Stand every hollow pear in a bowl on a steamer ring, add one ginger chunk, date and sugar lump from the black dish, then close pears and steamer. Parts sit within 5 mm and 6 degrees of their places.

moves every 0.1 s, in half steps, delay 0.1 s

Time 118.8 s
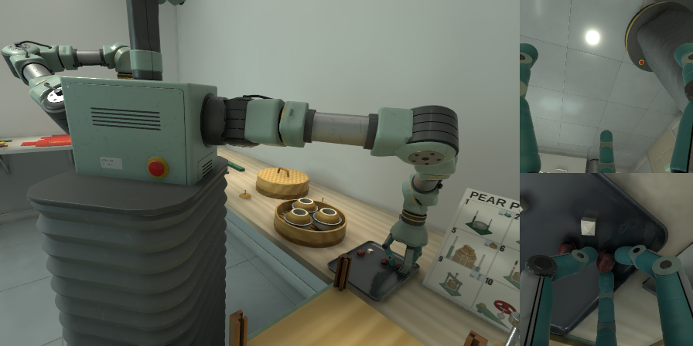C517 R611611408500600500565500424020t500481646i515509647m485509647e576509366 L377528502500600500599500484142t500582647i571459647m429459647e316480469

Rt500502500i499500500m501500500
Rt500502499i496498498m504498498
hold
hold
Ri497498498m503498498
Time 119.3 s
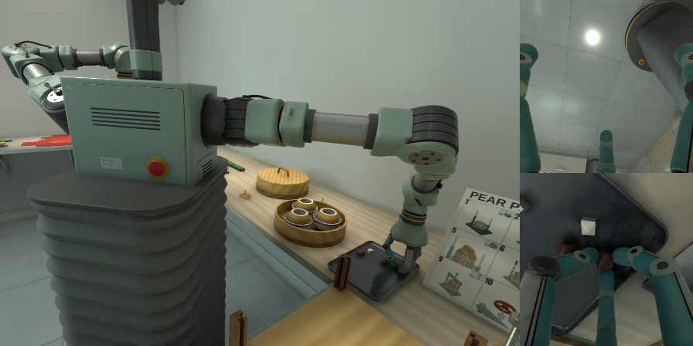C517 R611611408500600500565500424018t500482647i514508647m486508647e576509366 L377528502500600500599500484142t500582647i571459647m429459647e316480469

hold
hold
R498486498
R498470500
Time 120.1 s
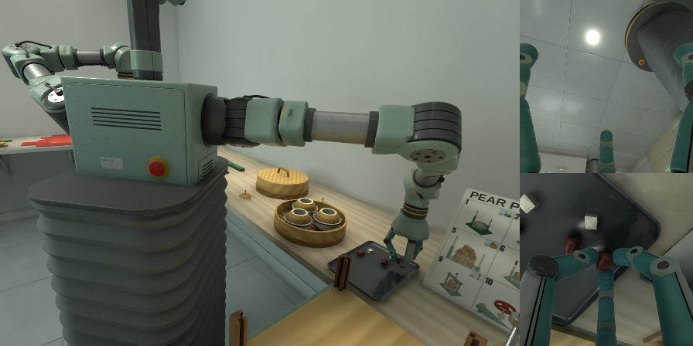C517 R611603409500600500565500424018t500482646i514508646m486508646e574505361 L377528502500600500599500484142t500582647i571459647m429459647e316480469

R449382562500512500500e494478490
R434402583500516500500
R420434600500518500500
R415462608500520500500
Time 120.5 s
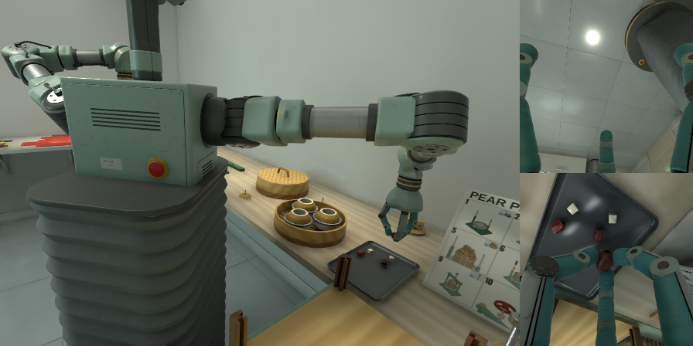C517 R603585418500600500560500420018t500482646i514508646m486508646e573501361 L377528502500600500599500484142t500582647i571459647m429459647e316480469

R411482610500522500500
R411492610500522500500
R411496610500522500500
R411498612502522500500i498498499m502498499
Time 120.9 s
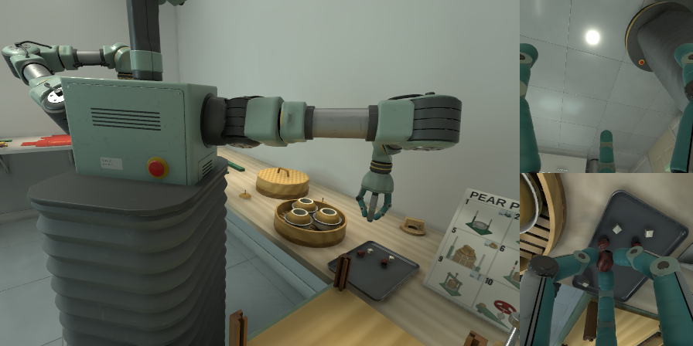C517 R589583438500600500549500413018t500482646i514508646m486508646e578504371 L377528502500600500599500484142t500582647i571459647m429459647e316480469

R411500610502522500500
R415506608502520502500
R424522593500518502500
R437538575500514500500
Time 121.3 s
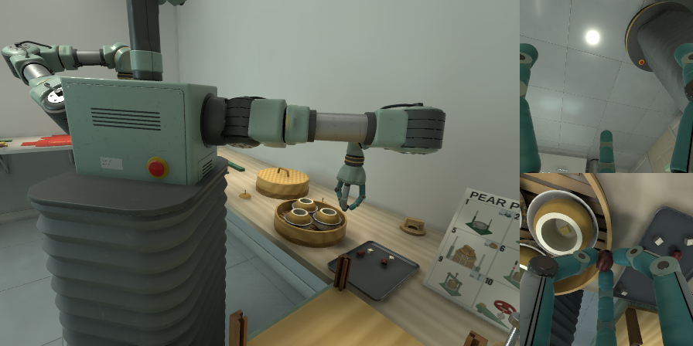C517 R577583453500600500540500409018t500482647i514508646m486508646e581510386 L377528502500600500599500484142t500582647i571459647m429459647e316480469

R458542548500510500500
R473536527
hold
R494508502
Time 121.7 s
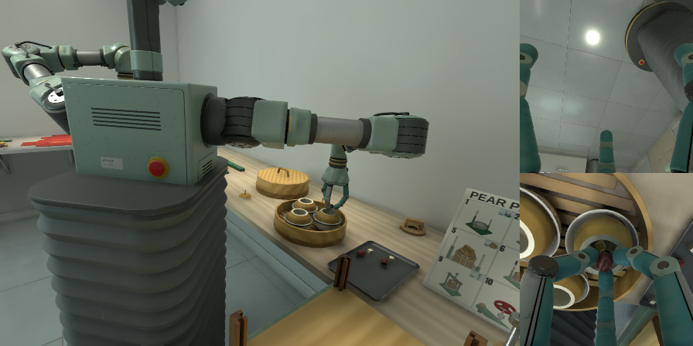C517 R570590462500600500535500406018t500482647i514508646m486508646e582514394 L377528502500600500599500484142t500582647i571459647m429459647e315480469

hold
hold
hold
Ri499499500m501500500
Rt500499500i499500500m501500500
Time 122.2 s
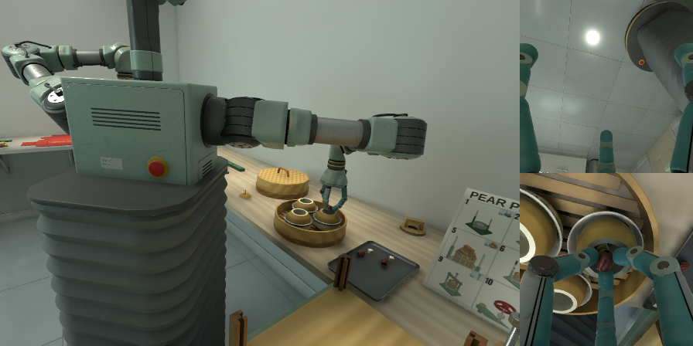C517 R570590462499600500535500406018t500482647i514508646m486508646e582514394 L377528502500600500599500484142t500582647i571459647m429459647e315480469

Rt500498500i501501500m499501500
Rt500497500i502501500m497501500
Rt500496500i504502500m496502500
Rt500497500i504502500m496502500
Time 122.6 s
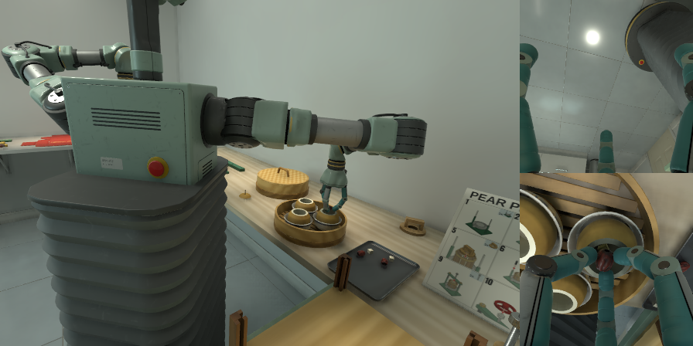C517 R570590462499600500535500406022t500479647i516509647m484509647e582514394 L377528502500600500599500484142t500582647i571459647m429459647e316480469

Ri503502500m497502500
hold
Ri501501500
hold
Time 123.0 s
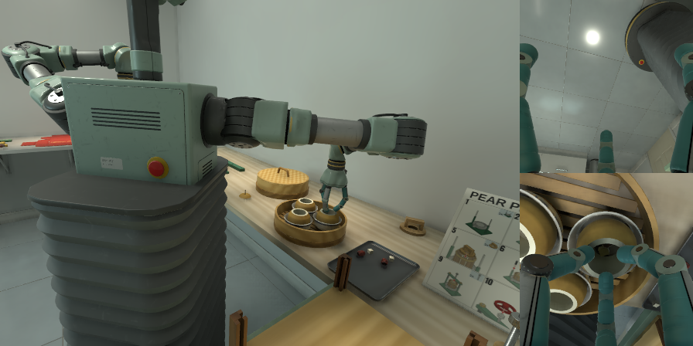C517 R570590462499600500535500406029t500477647i520511647m480511647e582514394 L377528502500600500599500484142t500582647i571459647m429459647e316480469

hold
R500486496
R506474490500502500500t500498500i502501500m498501500
R517458471500506500500
R534450448500512500500
R553458420500518498500m499501500
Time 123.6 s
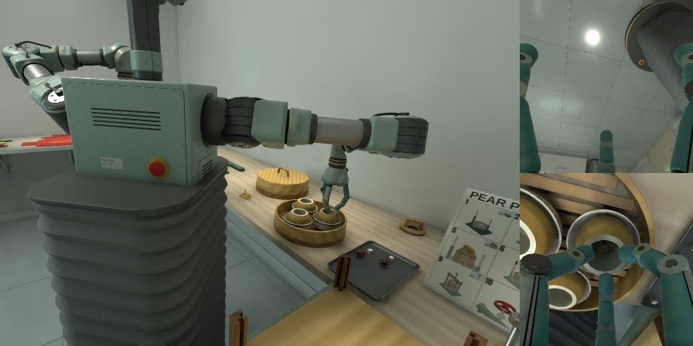C517 R571587460499600500534500406033t500475647i521512647m479512647e582512390 L377528502500600500599500484142t500582647i571459647m429459647e316480469

R568474395500522498500e486466401
R577488381500524498500
R583496374500526500500
R585502372500526500500
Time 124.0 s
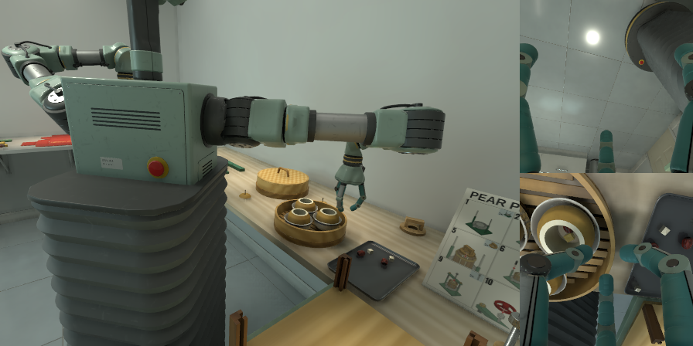C517 R582583445500600500523500403034t500475647i522512647m478512647e579506374 L377528502500600500599500484142t500582647i571459647m429459647e315480469

R585512372500526500500
R581530376500526500500
R575550387500524500500e478496447
R560566409500520498500e487508469
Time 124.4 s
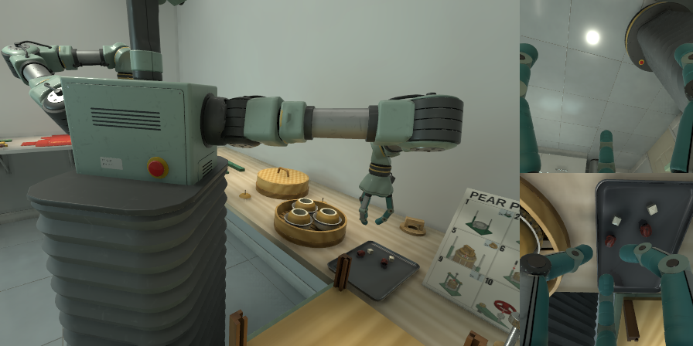C517 R595586425500600500509500400034t500475647i522512647m478513647e574502361 L377528502500600500599500484142t500582647i571459647m429459647e316480469

R541574434500514498500e495518486
R522564461
R509546482
R502526492
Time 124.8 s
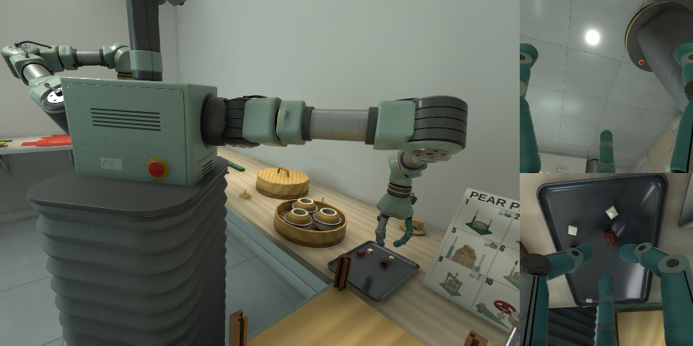C517 R602597415500600500501500400034t500475647i522512647m478513647e573505360 L377528502500600500599500484142t500582647i571459647m429459647e316480469

hold
hold
hold
hold
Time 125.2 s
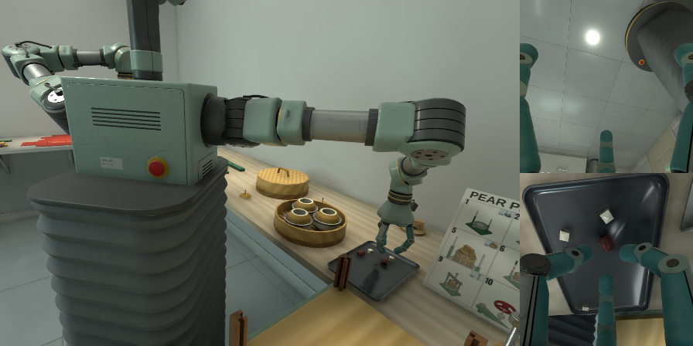C517 R602599414500600500501500400034t500475647i522512647m478513647e574505360 L377528502500600500599500484142t500582647i571459647m429459647e316480469

hold
R498504500
R498516500
R498534498
R498546498
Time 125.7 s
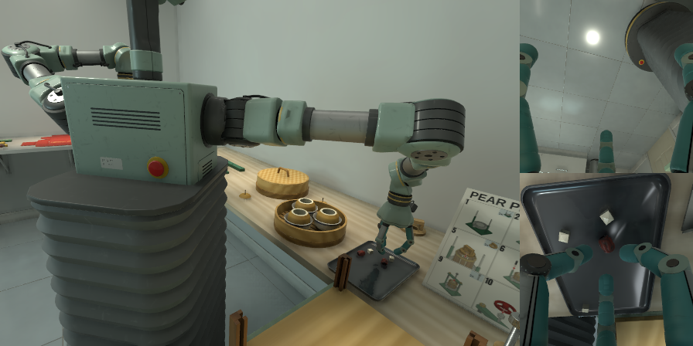C517 R602603415500600500501500400034t500475647i522512647m478513647e574506361 L377528502500600500599500484142t500582647i571459647m429459647e316480469

R498550498
R500546498
R500536498
R498524498
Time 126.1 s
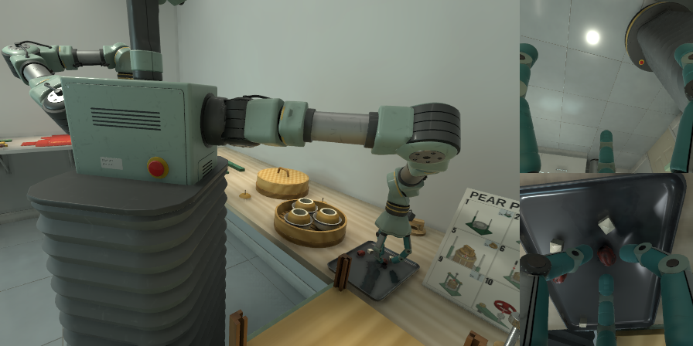C517 R603610415500600500501500400034t500475647i522512647m478513647e576508365 L377528502500600500599500484142t500582647i571459647m429459647e316480469

R498512498500500500500
hold
hold
Rt500504500i496498500m504498500
Rt500505500
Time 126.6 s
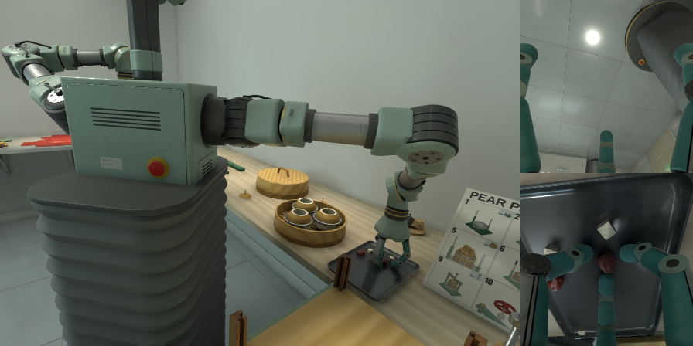C517 R603611415500600500501500400032t500476647i521512647m479512647e576508366 L377528502500600500599500484142t500582647i571459647m429459647e316480469

Rt500505500i496498500m504497500
Rt500505500i495497500m504497500
Rt500505500m504497500
Rt500505500i496497500m505498500
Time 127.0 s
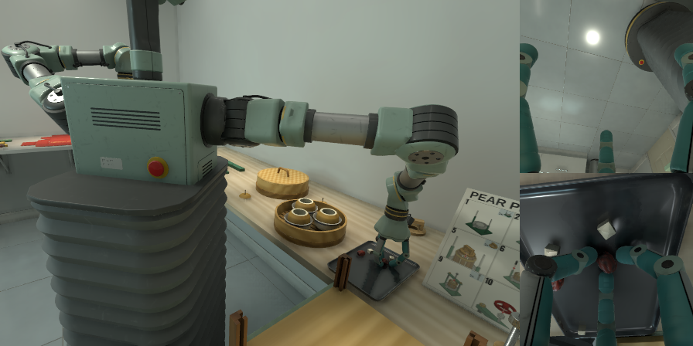C517 R603611415500600500501500400021t500482647i516509647m483509647e576508366 L377528502500600500599500484142t500582647i571459647m429459647e316480469

Rt500501500i499500500m502499500
Rt500502499i496498498m504498498
Rm503498498
hold
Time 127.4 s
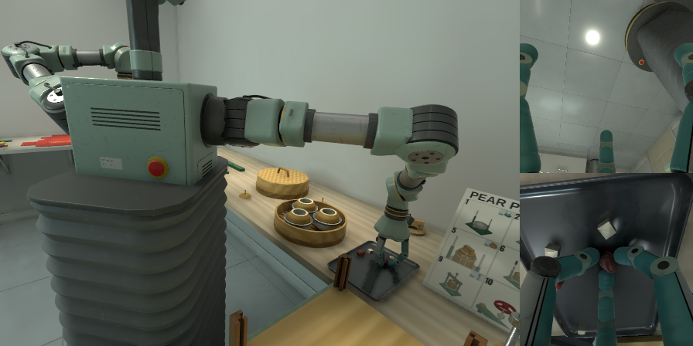C517 R602611415500600500501500400018t500483647i515509647m485509647e576508366 L377528502500600500599500484142t500582647i571459647m429459647e316480469

Rt500502499
hold
hold
R498486498
R498470498
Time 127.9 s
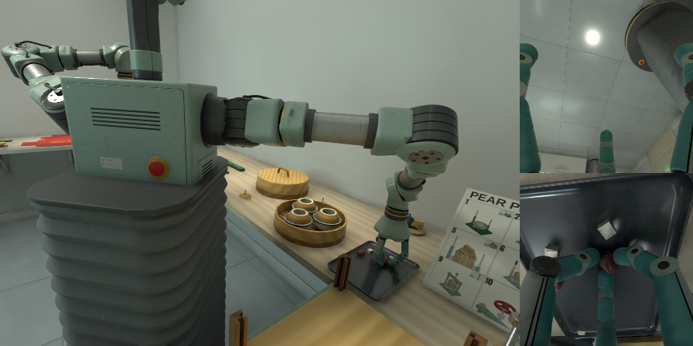C517 R603611415500600500501500400018t500483647i515509647m485508647e576508366 L377528502500600500599500484142t500582647i571459647m429459647e316480469

R496440500
R492412502500502500500e484482465
R479386513500504500500
R459374528500508500500
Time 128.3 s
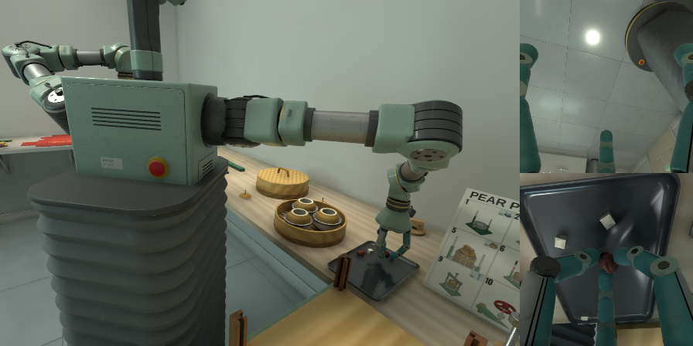C517 R602600415500600500500500400018t500483647i515509647m485508647e574505361 L377528502500600500599500484142t500582647i571459647m429459647e316480469

R434382545500514500500
R413402560500518500500
R397434573500522500500e509500518
R391462577500522500500e518514535
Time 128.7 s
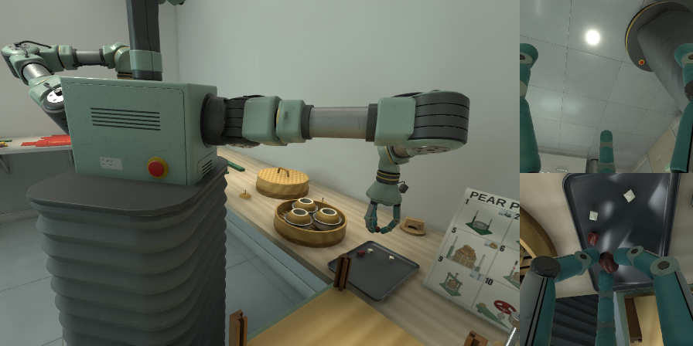C517 R590584424500600500492500400018t500483647i515509647m485508647e573502359 L377528502500600500599500484142t500582647i571459647m429459647e316480469

R387484579500522502500i497498499e524524553
R385492579500524502500
R385496581500524502500
R383498581500524500500
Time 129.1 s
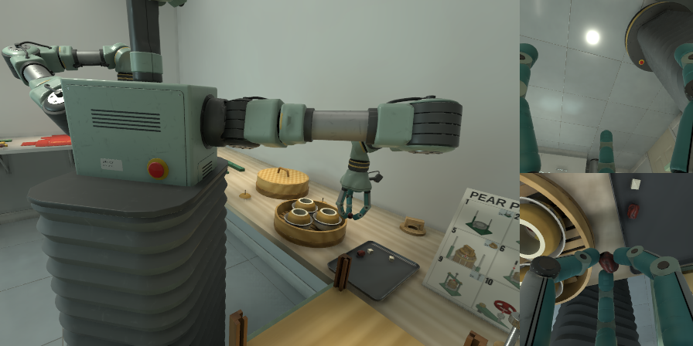C517 R571582438500600500478500402018t500483647i515508647m485508647e577505368 L377528502500600500599500484142t500582647i571459647m429459647e316480469

R385498581500524500500
R385500579500524500500
R389508577500524500500
R395520571502522502500e513538626
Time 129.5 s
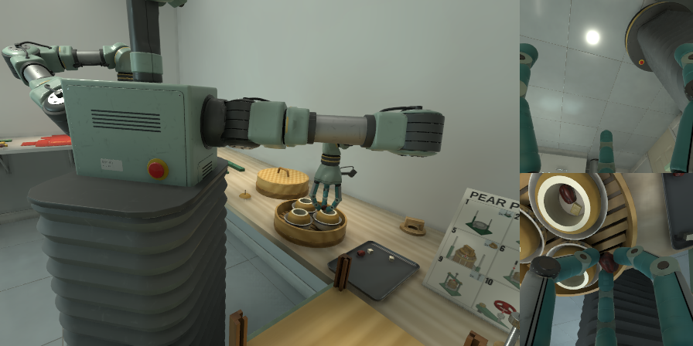C517 R553583451500600500466500406018t500483647i515508647m485508647e581511385 L377528502500600500599500484142t500582647i571459647m429459647e316480469

R413532560502518502500e507532612
R434538545502514502500
R459534526500508500500
R478526511
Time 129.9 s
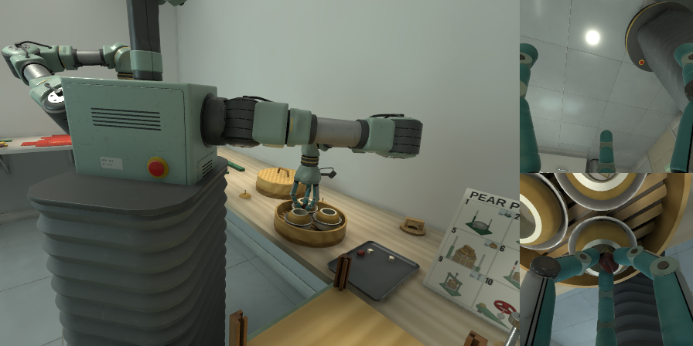C517 R544588458500600500459500409018t500483647i515508647m485508647e582515400 L377528502500600500599500484142t500582647i571459647m429459647e316480469

hold
hold
R498500498
hold
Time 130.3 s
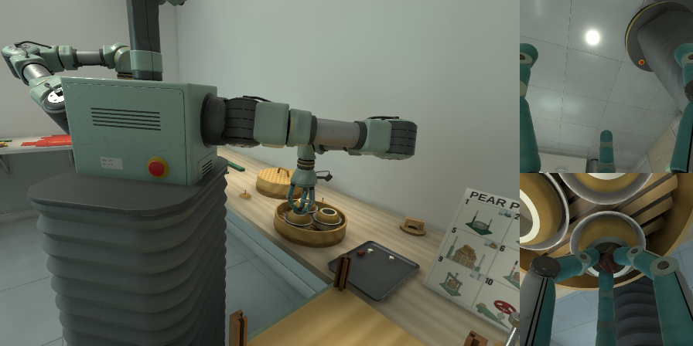C517 R543590458500600500459500409018t500483647i515508647m485508647e582516402 L377528502500600500599500484142t500582647i571459647m429459647e315480469

hold
Rt500501499i498499499m501499499
Rt500501500i499500500m501500500
Rt500498500i501501500m499501500
Rt500497500i503502500m498502500
Rt500496500i504502500m496502500
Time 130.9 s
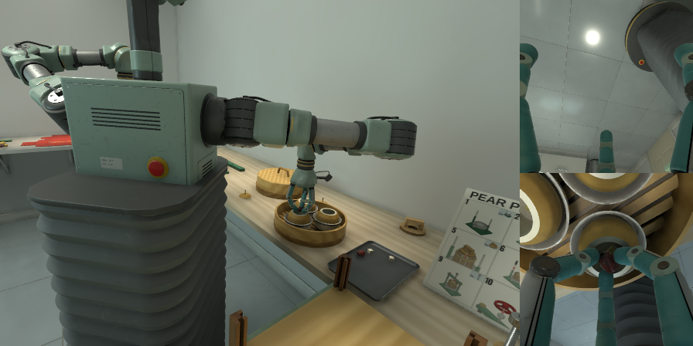C517 R542590458500600500459500409021t500482647i516509647m484509647e582516402 L377528502500600500599500484142t500582647i571459647m429459647e315480469

Rt500496500i504502500
hold
Rm499501500
hold
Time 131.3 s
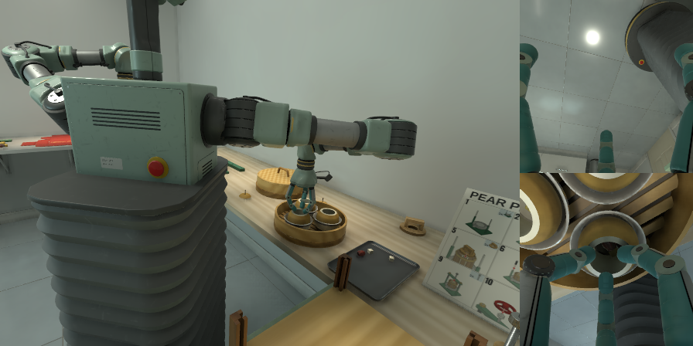C517 R543590458500600500459500409030t500477647i520511647m480511647e582516402 L377528502500600500599500484142t500582647i571459647m429459647e316480469

hold
R502490496
R508482492t500498500i502501500m498501500
R525466479
R548456464t500498500
R576458443
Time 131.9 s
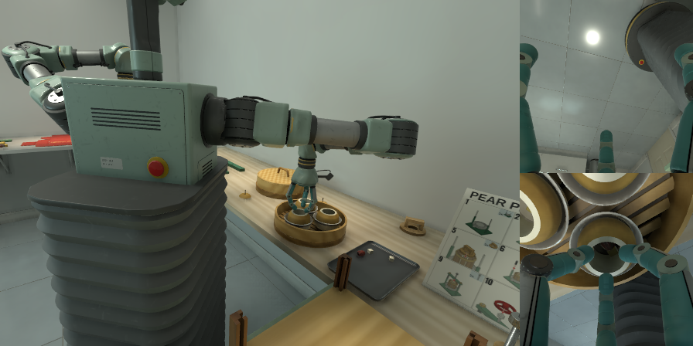C517 R545588457500600500459500409033t500476647i522512647m479512647e582514397 L377528502500600500599500484142t500582647i571459647m429459647e316480469

R599466426
R612480413
R620490409
R622500407e471468387
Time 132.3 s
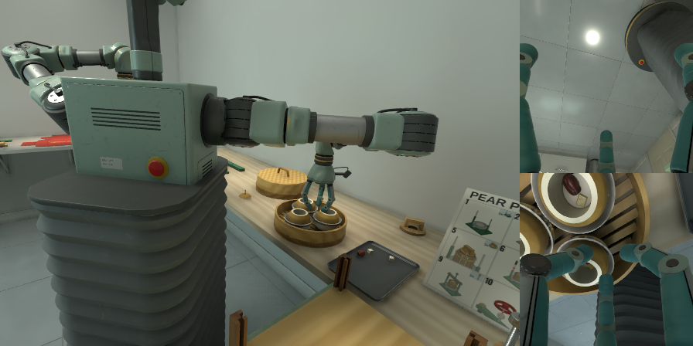C517 R560583446499600500459500409034t500475647i522512647m478512647e580508378 L377528502500600500599500484142t500582647i571459647m429459647e315480469

R620512407500502498500e470474405
R616530411e473484423
R607550417
R585568434
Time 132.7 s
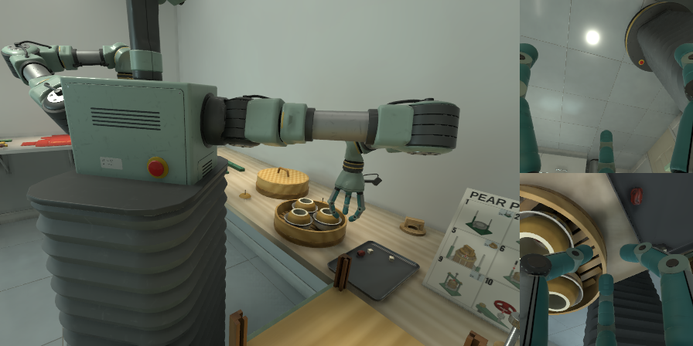C517 R580587431500600500458500409034t500475647i522512647m478512647e575505364 L377528502500600500599500484142t500582647i571459647m429459647e316480469

R560574451
R535564470
R515546485
R504526494
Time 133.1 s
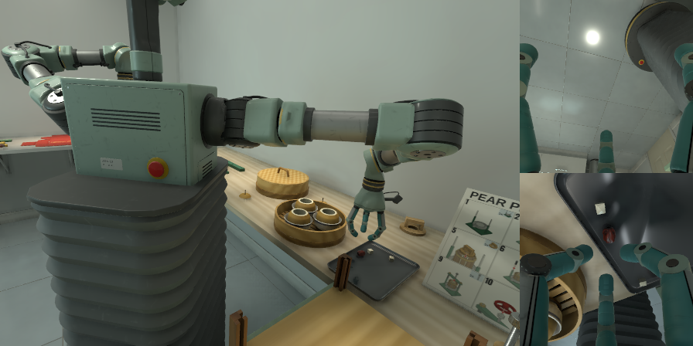C517 R588597425500600500458500409034t500475647i522512647m478512647e575505364 L377528502500600500599500484142t500582647i571459647m429459647e316480469

hold
hold
hold
hold
